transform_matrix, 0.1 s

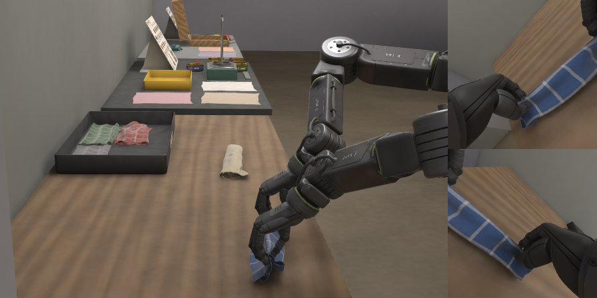R 534 -97 45, 4 0 -100, 99 -13 4, 1, tips 15 35 103, 18 50 105, 3 49 105, -11 45 102, -23 46 92. L 562 86 46, 3 -1 -100, -99 17 -3, 1, tips 15 -35 103, 18 -49 105, 4 -49 104, -11 -45 103, -23 -46 91. Base. Camera 705 1185 570, -5 -96 -27, -100 4 1
right matrix: 0.131 0.991 0.039 0.534 0.991 -0.131 -0.003 -0.097 0.002 0.039 -0.999 0.045; gripper: 0.001; thumb: 0.015 0.035 0.103; index: 0.018 0.050 0.105; middle: 0.003 0.049 0.105; ring: -0.011 0.045 0.102; little: -0.023 0.046 0.092
left matrix: -0.165 -0.986 0.034 0.562 -0.986 0.165 -0.007 0.086 0.001 -0.034 -0.999 0.046; gripper: 0.001; thumb: 0.015 -0.035 0.103; index: 0.018 -0.049 0.105; middle: 0.004 -0.049 0.104; ring: -0.011 -0.045 0.103; little: -0.023 -0.046 0.091
base: 0.000 0.000 0.000

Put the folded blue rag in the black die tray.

right matrix: 0.132 0.991 0.038 0.534 0.991 -0.132 -0.003 -0.097 0.002 0.038 -0.999 0.046; gripper: 0.000; thumb: 0.015 0.050 0.096; index: 0.017 0.038 0.101; middle: 0.004 0.043 0.103; ring: -0.011 0.044 0.102; little: -0.023 0.045 0.092
left matrix: -0.166 -0.986 0.032 0.561 -0.986 0.166 -0.006 0.086 0.001 -0.033 -0.999 0.047; gripper: 0.000; thumb: 0.015 -0.050 0.096; index: 0.017 -0.038 0.101; middle: 0.004 -0.045 0.102; ring: -0.011 -0.045 0.102
